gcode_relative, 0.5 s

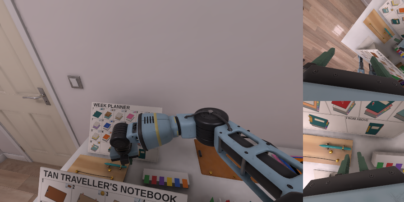R 515 -15 79, 13 -2 -99, -13 -99 0, 24. L 451 345 375, 0 0 -100, 0 -100 0, 110. Base. Camera 171 -27 596, 83 -27 -49, -31 -95 0

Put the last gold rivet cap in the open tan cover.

T1 G91 G1 X22.1 Y82.9 Z-26.4
